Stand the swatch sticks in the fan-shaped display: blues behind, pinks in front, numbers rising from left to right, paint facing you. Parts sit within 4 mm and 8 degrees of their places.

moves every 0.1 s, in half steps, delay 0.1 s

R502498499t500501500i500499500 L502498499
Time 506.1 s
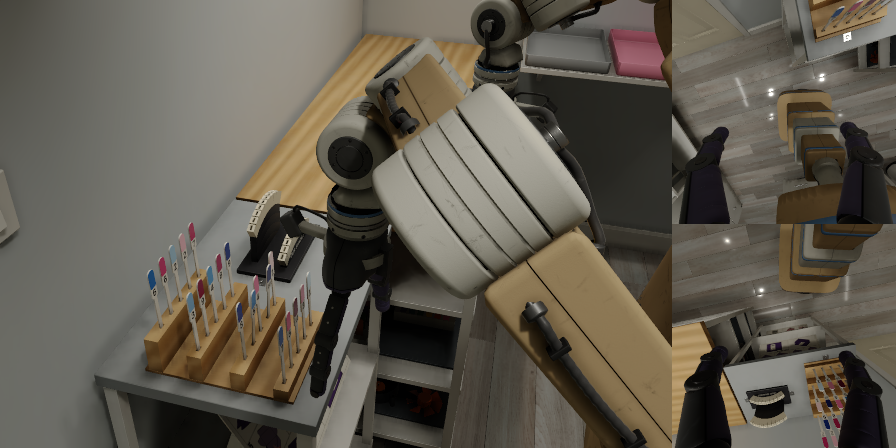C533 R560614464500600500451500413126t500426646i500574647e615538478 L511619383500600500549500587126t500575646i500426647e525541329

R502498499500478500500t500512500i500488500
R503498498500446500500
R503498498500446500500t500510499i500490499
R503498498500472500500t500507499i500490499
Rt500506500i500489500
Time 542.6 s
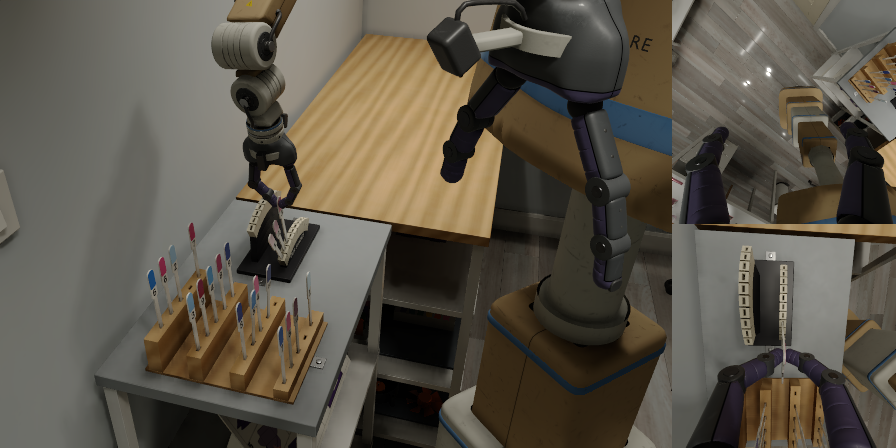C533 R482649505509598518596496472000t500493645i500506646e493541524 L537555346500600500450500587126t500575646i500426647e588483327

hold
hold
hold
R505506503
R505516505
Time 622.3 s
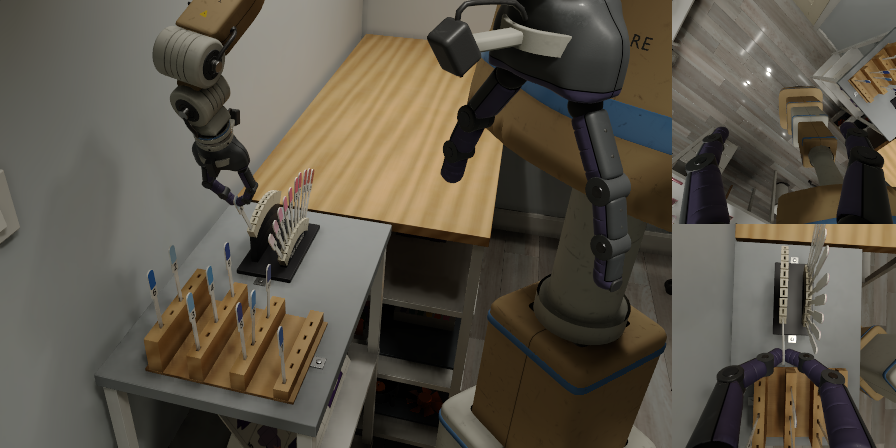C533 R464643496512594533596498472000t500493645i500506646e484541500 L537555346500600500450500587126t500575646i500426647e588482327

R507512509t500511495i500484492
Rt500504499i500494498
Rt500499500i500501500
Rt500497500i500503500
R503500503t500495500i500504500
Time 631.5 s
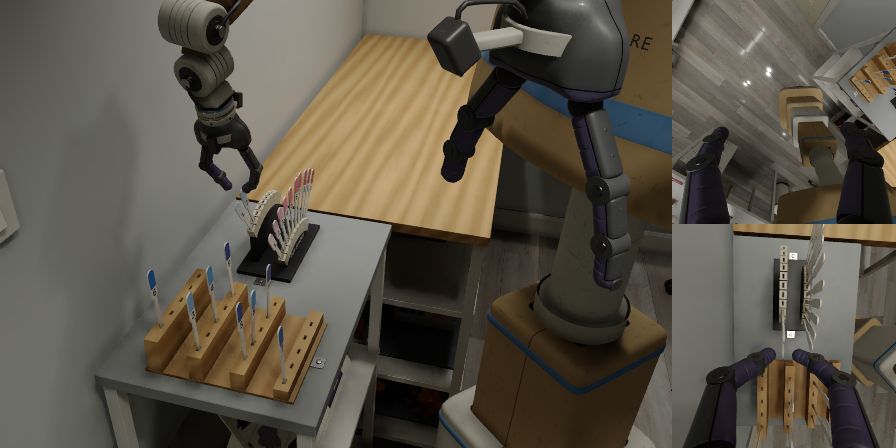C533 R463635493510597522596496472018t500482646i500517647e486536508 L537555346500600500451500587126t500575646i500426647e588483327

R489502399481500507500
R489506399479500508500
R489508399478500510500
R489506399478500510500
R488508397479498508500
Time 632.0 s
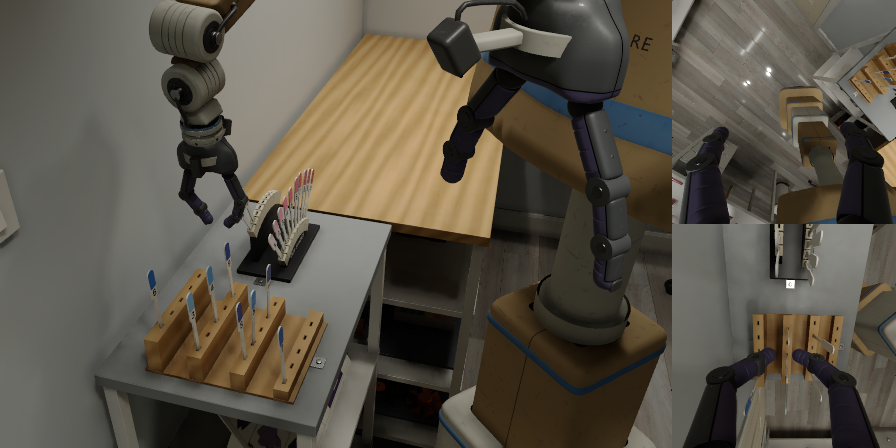C533 R459638466503600504596498472019t500482646i500517647e484539499 L537555346500600500450500587126t500575646i500426647e588482327

R487510400481498507500
R489514406483500507500
R490520418487500506500
R494528441493500504500
R499534467
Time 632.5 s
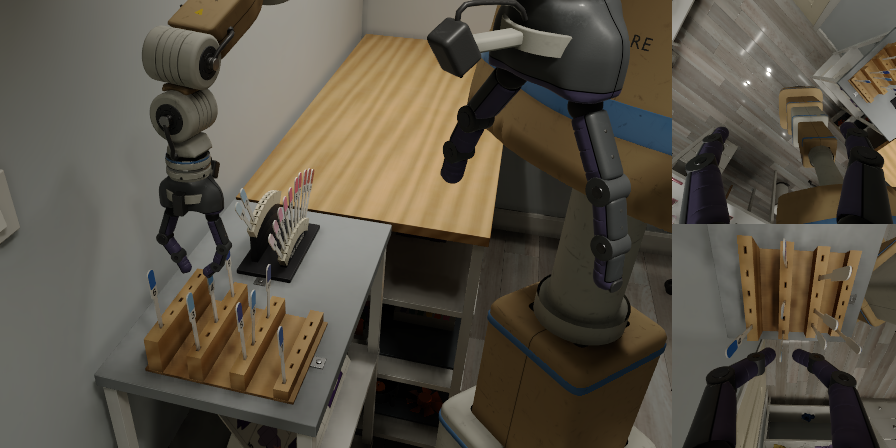C533 R455643441498600490596499473019t500482646i500517647e484545485 L537555346500600500450500587126t500575646i500426647e588482327

R501534487
R502530499
R502516501
hold
hold
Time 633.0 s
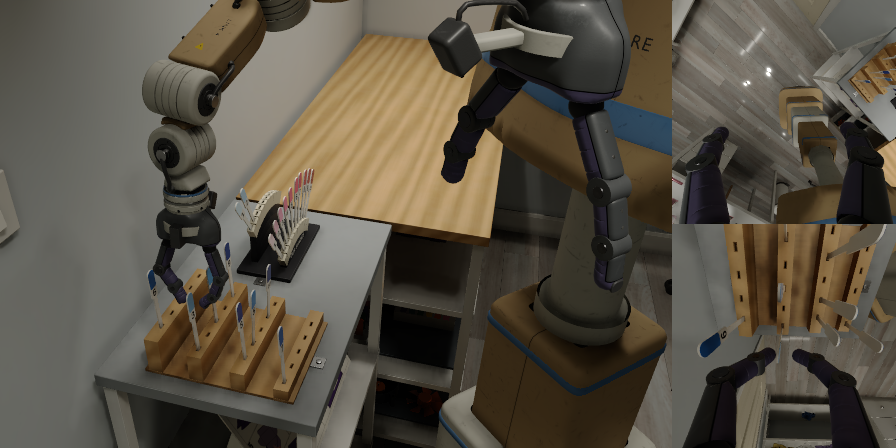C533 R455650438497599490596500473019t500482646i500517647e486549481 L537555346500600500450500587126t500575646i500426647e588482327

R504496501
hold
R502498501
R501498504t500505500i500495500
hold
R502498501t500505500i500495500
Rt500505500i500495500
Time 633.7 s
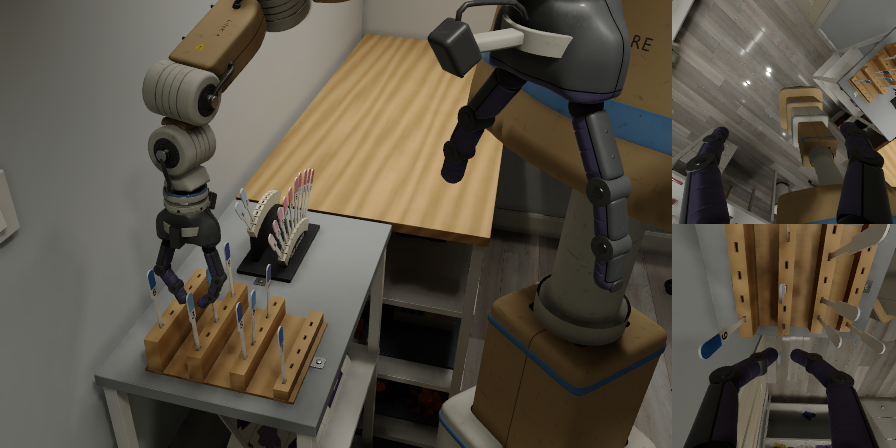C533 R455650439497599490596500473012t500486646i500514647e486549481 L537555346500600500450500587126t500575646i500426647e588482327

Rt500505500i500495500
R504496501t500505500i500495500
Rt500505500i500495500
Rt500502499i500496498
Rt500507496i500487493
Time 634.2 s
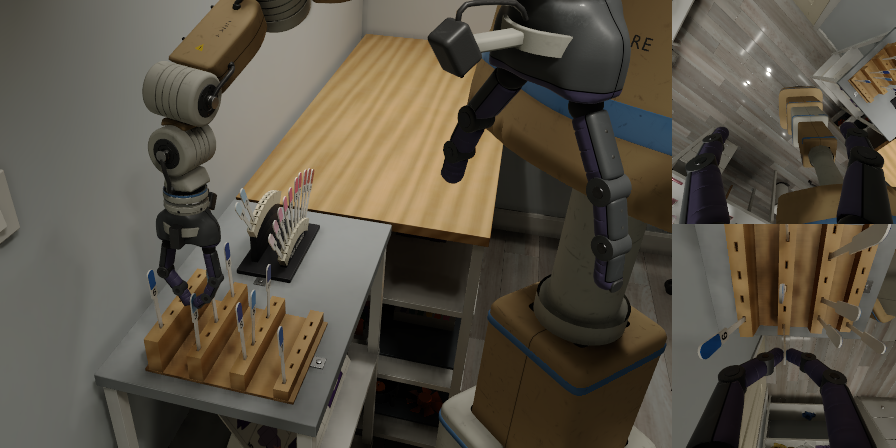C533 R455651438497599490596500473000t500493646i500509647e486550481 L537555346500600500450500587126t500575646i500426647e588482327

Rt500513493i500479489
R504494501t500515492i500478488
R504478501
R502462501
R505450503
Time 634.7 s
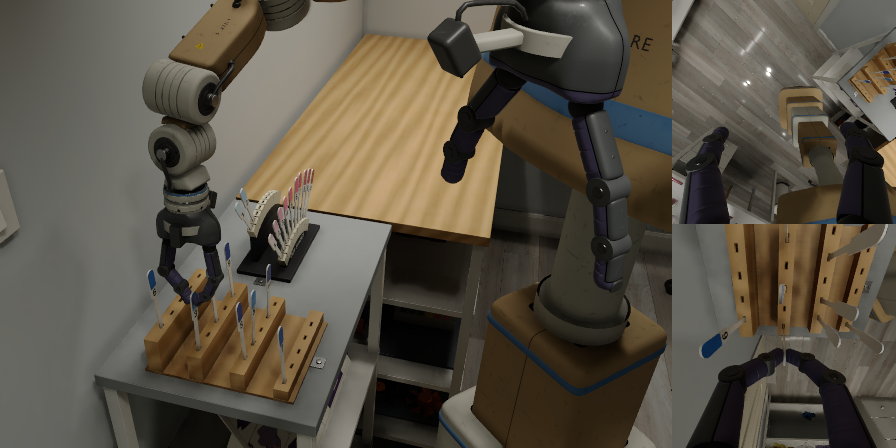C533 R454648439497599490596500473000t500494645i500507646e485547483 L537555346500600500450500587126t500575646i500426647e588482327

R512446507e492462517
R526448526504500499500
R540456549508500498500
R550466569509500495500
R549472582511500493500
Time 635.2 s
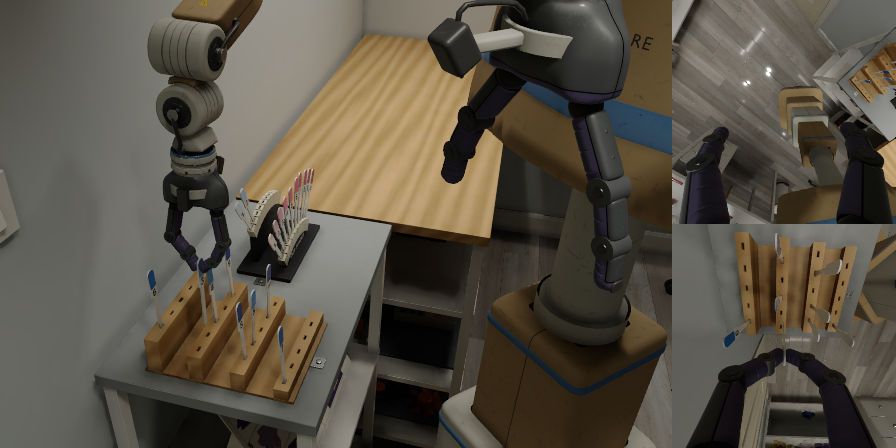C533 R459637444497600492596501473000t500494645i500507646e483539491 L537555346500600500450500587126t500575646i500426647e588482327

R539478591514500492500
R530480595517500493500
R525482599517500493500
R521480598516500491500
R517482599516500491500
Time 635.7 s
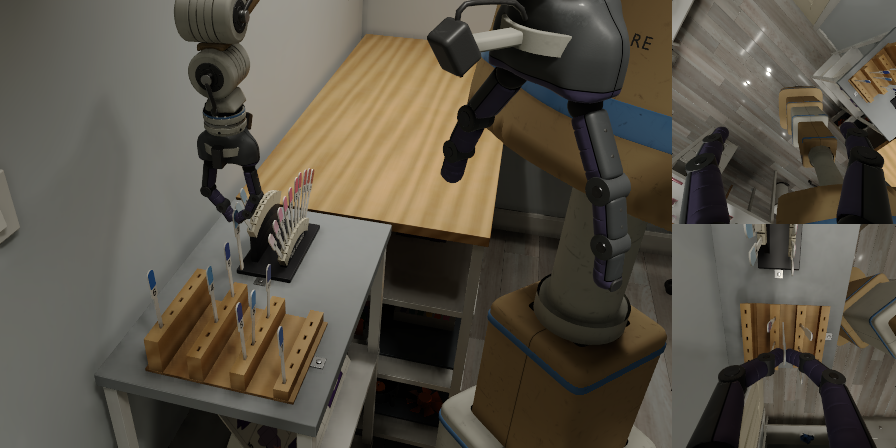C533 R469631471503600506596499473000t500494645i500507646e486534511 L537555346500600500450500587126t500575646i500426647e588482327

R515484600515500494500
R513484602513500494500
R512488596511500495500e520490544
R506498583508500498500e518492536
R502508566506500498500
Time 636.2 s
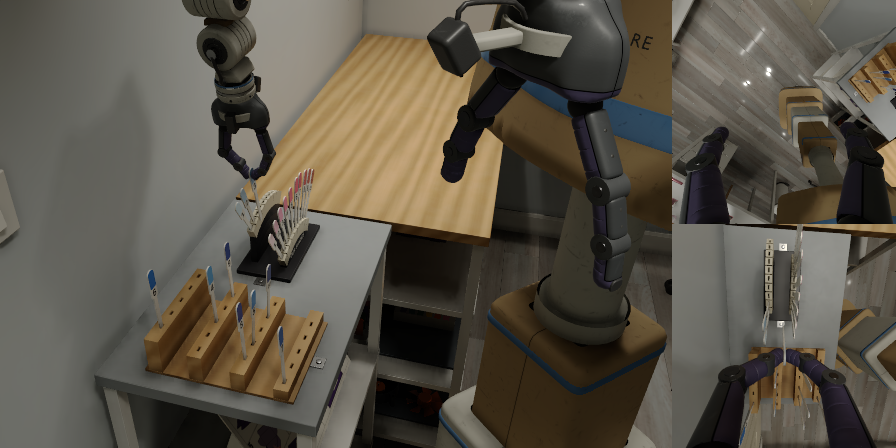C533 R472628496508598516596496473000t500494645i500507646e491532523 L537555346500600500450500587126t500575646i500426647e588482327

R500516544
R500520523
R500512508
hold
hold
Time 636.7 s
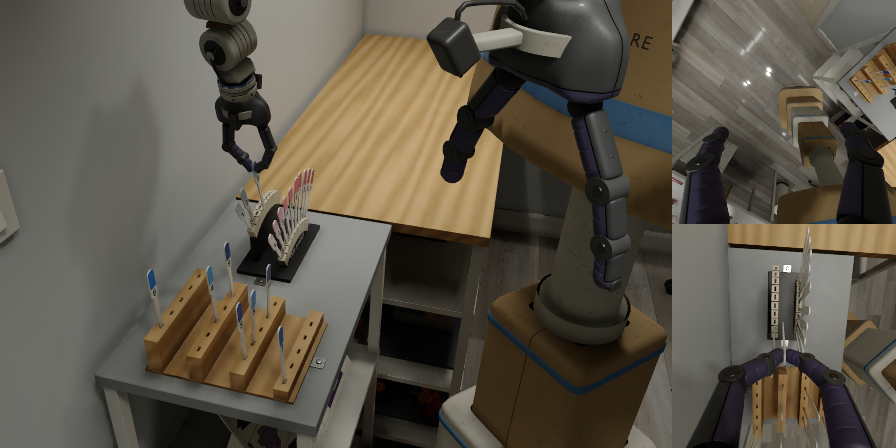C533 R471632507509598518596496472000t500494645i500507646e493533527 L537555346500600500450500587126t500575646i500426647e588482327

hold
R495498504
R485502506501500502500
R485502506
R490502503501500502500
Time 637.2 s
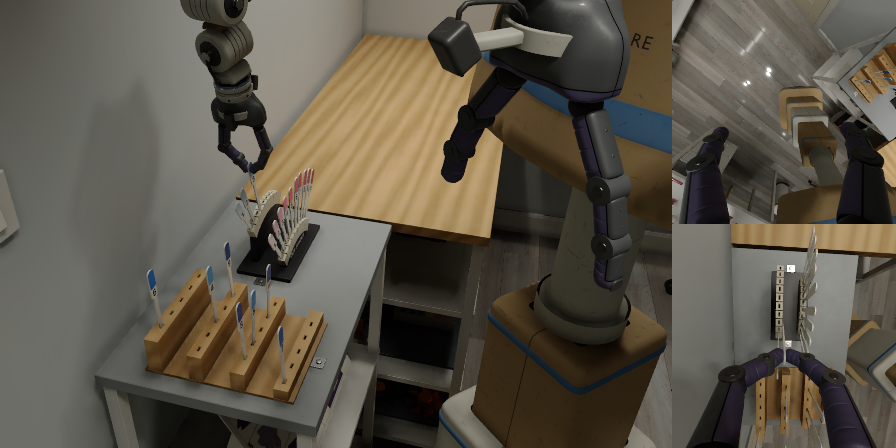C533 R468633508509598518596497472000t500494645i500507646e493534526 L537555346500600500450500587126t500575646i500426647e588482327

R498502501
R502504501
R505504503
R505504503
R503506503
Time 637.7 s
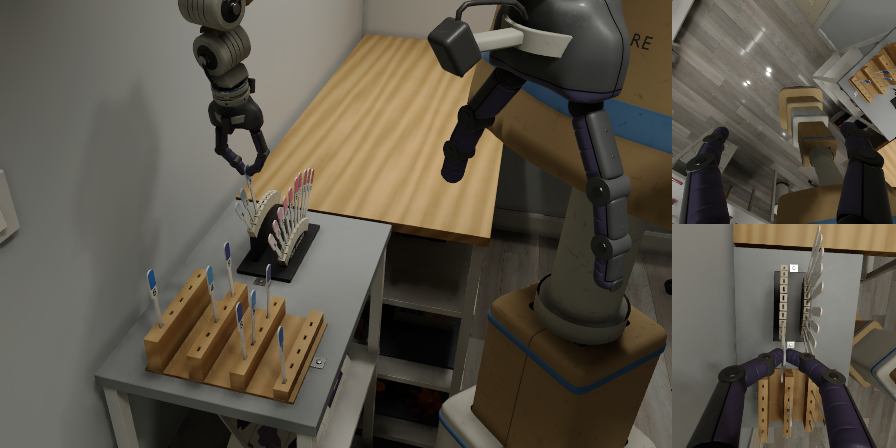C533 R468635509508598518596497472000t500494645i500507646e493534526 L537555346500600500450500587126t500575646i500426647e588482327

R502506501
R504504499
hold
R504496499
hold
R504498501
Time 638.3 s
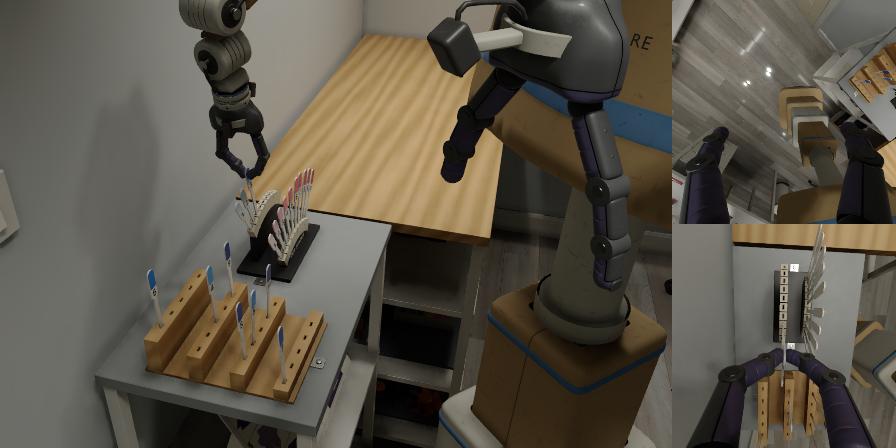C533 R468636509508598518596497472000t500494645i500507646e493535525 L537555346500600500450500587126t500575646i500426647e588482327

R505506503
R504514505
R504516505
R505514505t500511495i500484492
R505506503t500504499i500494498
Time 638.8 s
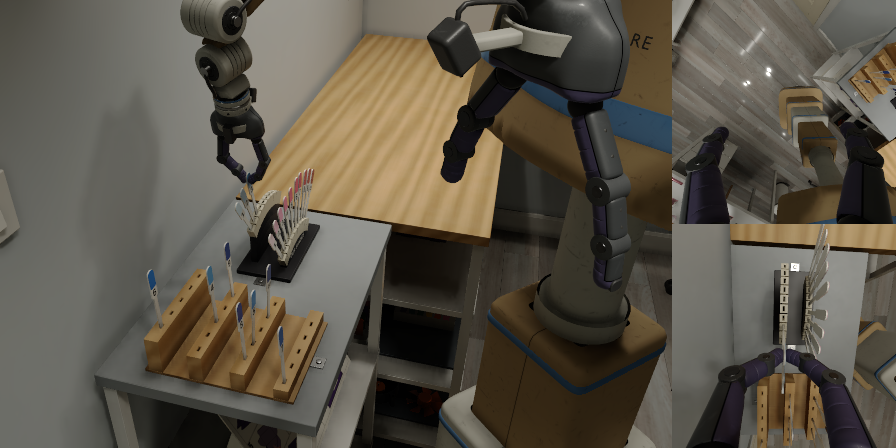C533 R468640510508598518596497472000t500494645i500507646e493537525 L537555346500600500450500587126t500575646i500426647e588482327

Rt500499500i500501500
Rt500497500i500503500
Rt500495500i500505500
Rt500494500i500506500
Ri500504500
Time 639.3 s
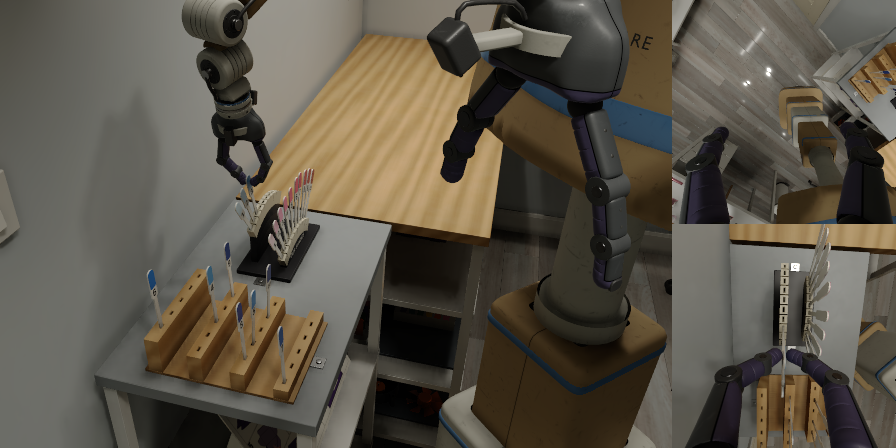C533 R468641510508598518596497472007t500488646i500512646e493537525 L537555346500600500450500587126t500575646i500426647e588482327

hold
R503492497t500496500i500504500
R502476493
R500460484
R497462466497500503500
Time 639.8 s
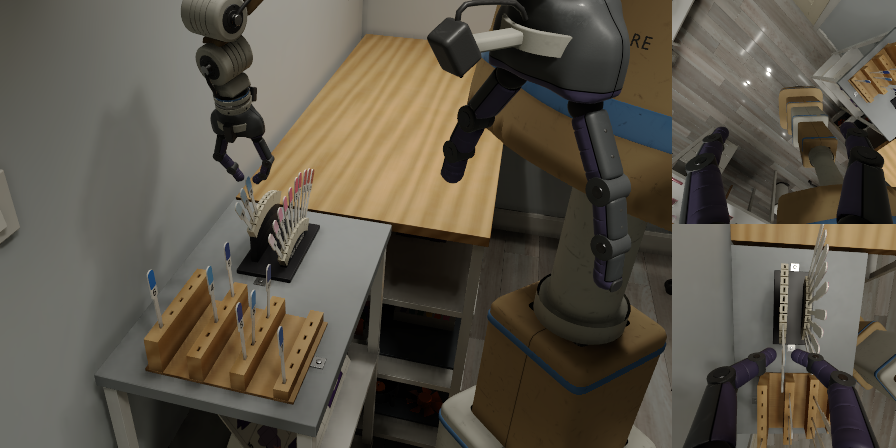C533 R468638509508598518596497472017t500483646i500516646e493536525 L537555346500600500450500587126t500575646i500426647e588482327

R495474443495500504500
R490490420490500503500
R488502404486500504500
R488510397483500507500
R490514397481500507500
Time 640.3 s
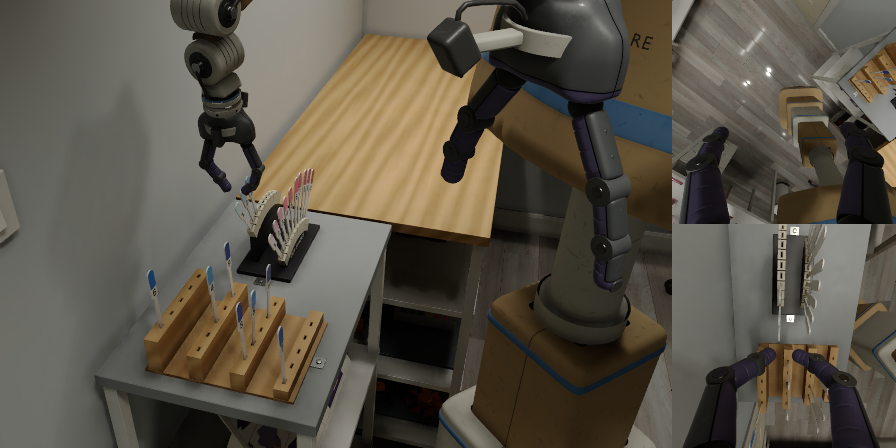C533 R464635487504600509596499473018t500482646i500517646e488536517 L537555346500600500450500587126t500575646i500426647e588482327

R490514395481500507500e481512447
R490516397483500507500
R489518401485500506500
R491524413489500505500
R493532436493500504500
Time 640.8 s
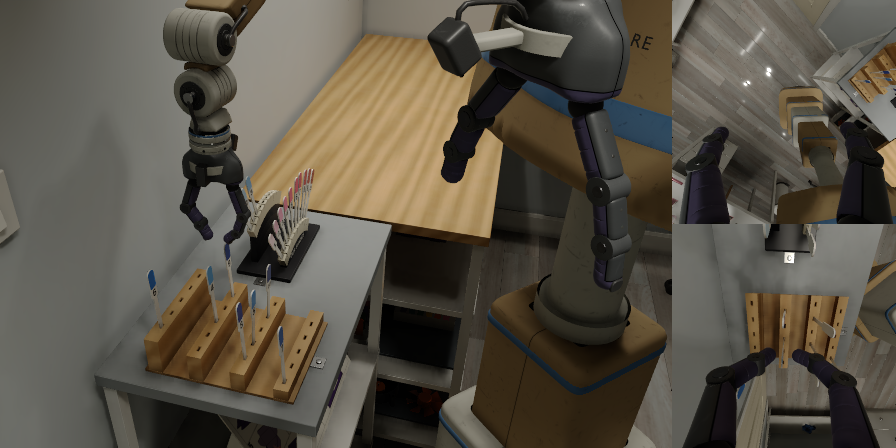C533 R460641460499600495596500473018t500482646i500517646e485541502 L537555346500600500450500587126t500575646i500426647e588482327

R498536463
R502536485
R503532497
R502518501
hold
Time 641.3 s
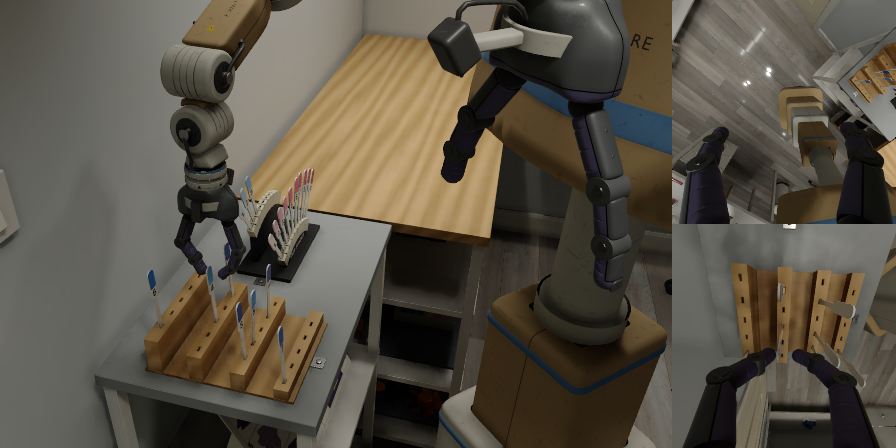C533 R459650455498600494596500473018t500482646i500517646e485546496 L537555346500600500451500587126t500575646i500426647e588482327

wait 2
Rt500504500i500496500
hold
Rt500504500i500496500
Rt500504500i500496500
Rt500504500i500496500
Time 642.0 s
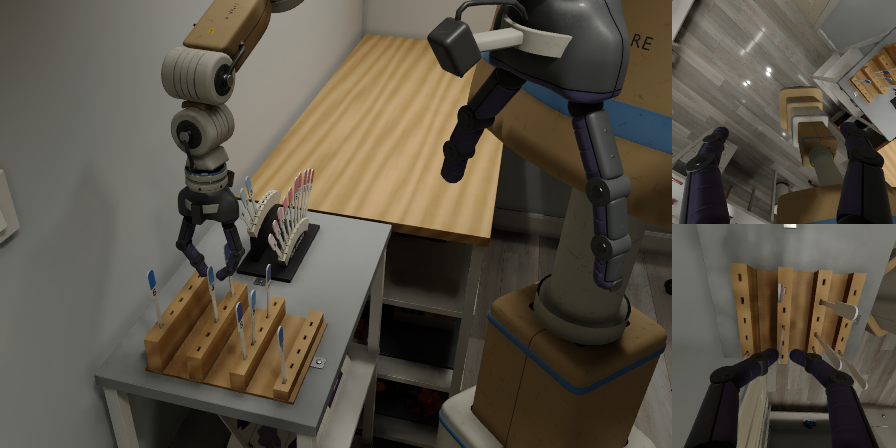C533 R459650455498600493596500473011t500486646i500514646e485547496 L537555346500600500450500587126t500575646i500426647e588482327

Rt500504500i500496500
Rt500504500i500496500
Rt500504500i500496500
Rt500504500i500495500
Rt500502499i500495498
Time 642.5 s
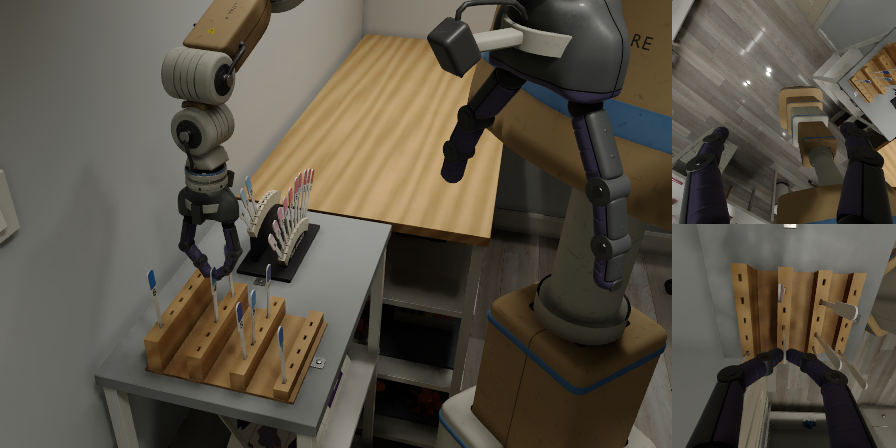C533 R459650455498600493596500473000t500493646i500508647e485547496 L537555346500600500450500587126t500575646i500426647e588482327

Rt500508496i500486493
Rt500513492i500479488
R504488499t500515492i500479488
R504470499i500478488
R505454503
R508444506
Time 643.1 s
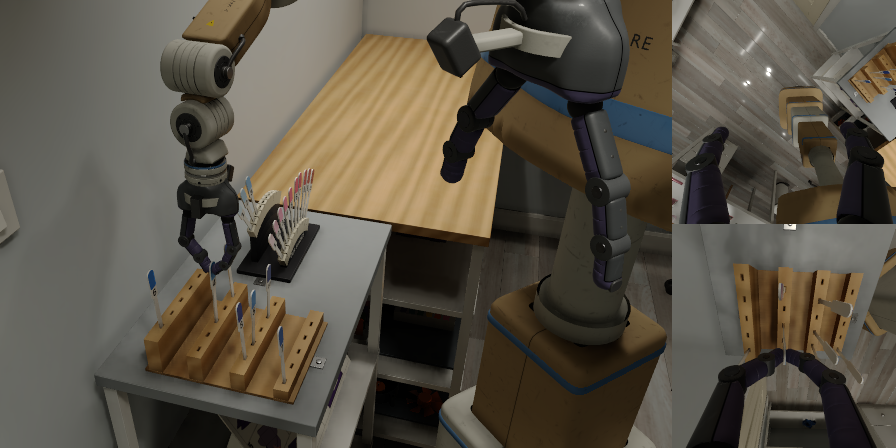C533 R459647455498600493596500473000t500494645i500507646e485545497 L537555346500600500450500587126t500575646i500426647e588482327

R519444518
R536452542503500497500
R547458566507500496500e509470556
R547466580509500495500e514470558
R540470593509500495500e519478563
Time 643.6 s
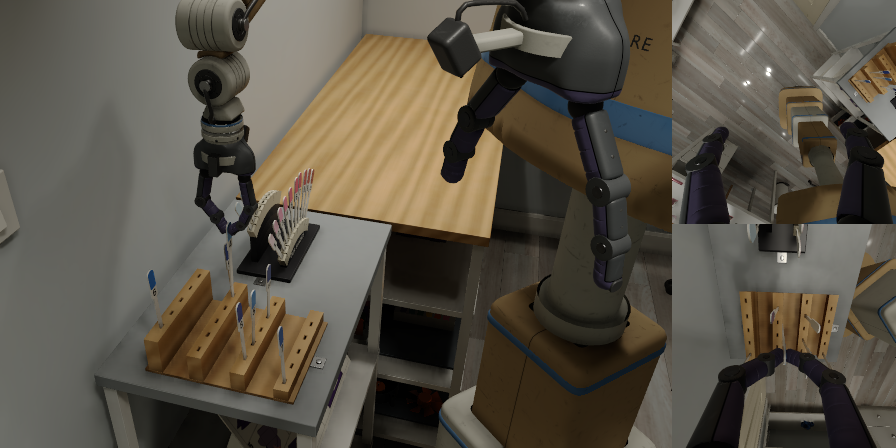C533 R467634465499600496596500473000t500494645i500507646e486537509 L537555346500600500451500587126t500575646i500426647e588483327

R529474598511500493500
R519476600511500493500
R515476600511500495500
R514478604511500495500
R513478602509500495500
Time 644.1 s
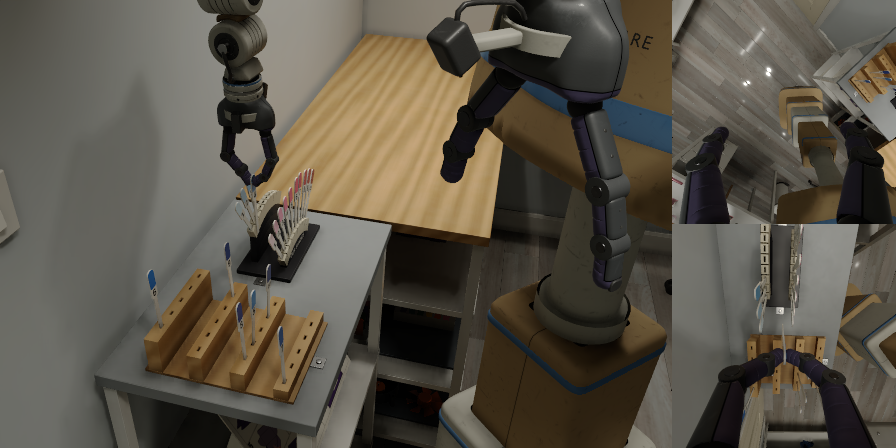C533 R473628492503600505596498473000t500494645i500507646e493533527 L537555346500600500450500587126t500575646i500426647e588482327

R509486595507500496500
R503496580506500498500
R501508558
R500520529
R499518511
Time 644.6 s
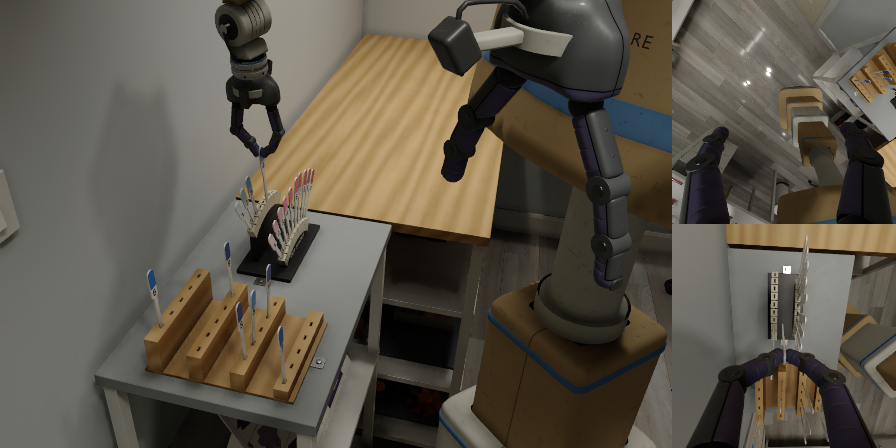C533 R474628513506599509596497472000t500494645i500507646e503532539 L537555346500600500450500587126t500575646i500426647e588482327

hold
R504498499
hold
hold
R492498502502502499500
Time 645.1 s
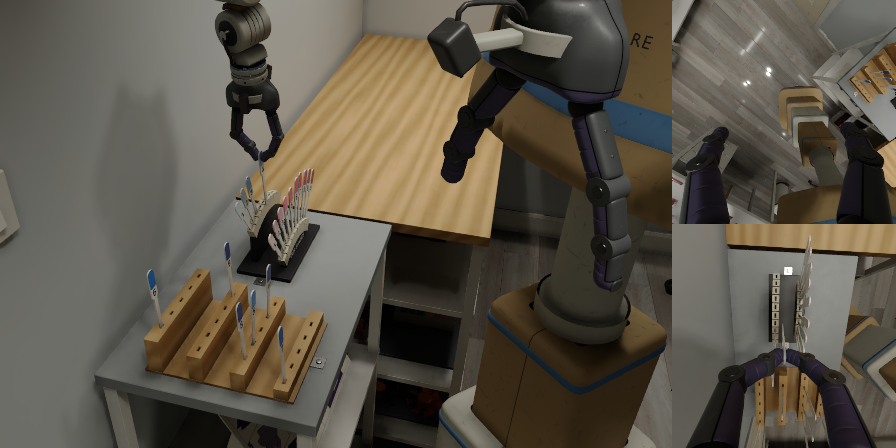C533 R473630514506599510596497472000t500494645i500507646e503533539 L537555346500600500450500587126t500575646i500426647e588482327

R483500505
R483502505
R490502503499500498500
R499504502
R502504501
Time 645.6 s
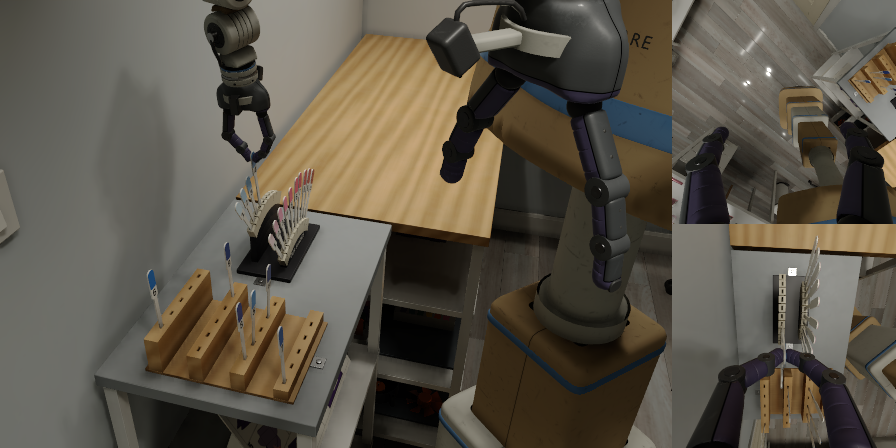C533 R469631515507599510596496472000t500494645i500507646e500534536 L537555346500600500450500587126t500575646i500426647e588482327

R504504501
R504504501
R504506501
R502508501
hold
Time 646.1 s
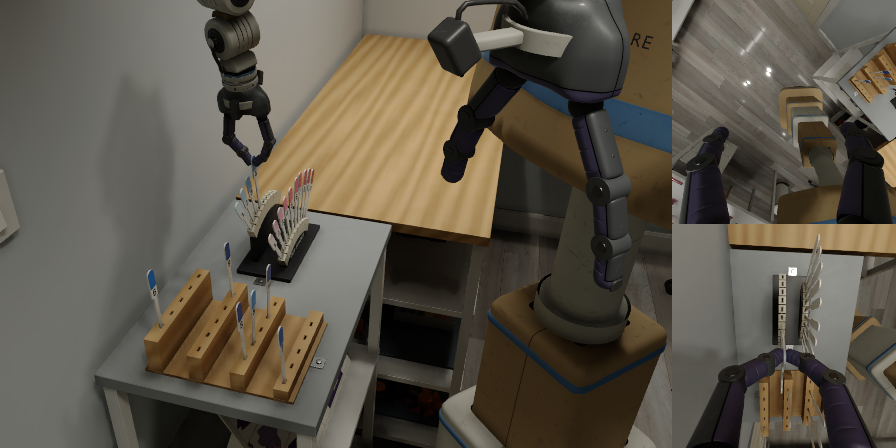C533 R469634516507599510596496472000t500494645i500507646e500535536 L537555346500600500450500587126t500575646i500426647e588482327

hold
hold
R504506501
R505516503
R505518503
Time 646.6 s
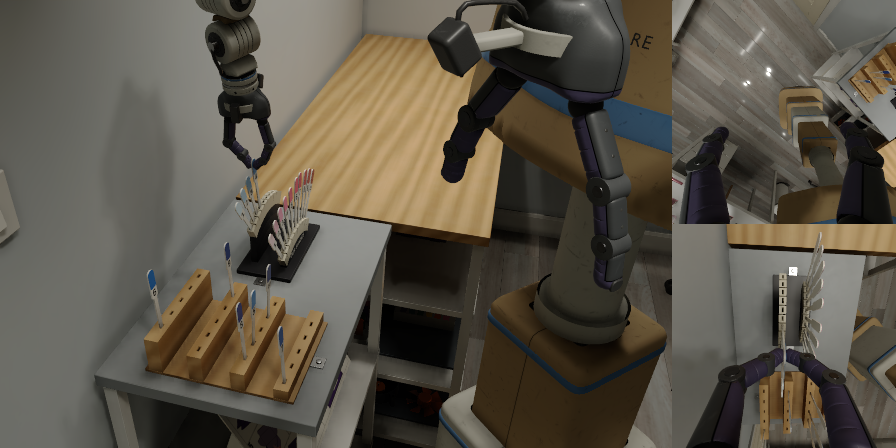C533 R470636516507599510596496472000t500494645i500507646e500535535 L537555346500600500450500587126t500575646i500426647e588482327

R504514501t500511495i500483492
R502506499t500504499i500494498
Rt500499500i500501500
Rt500497500i500503500
Rt500495500i500505500
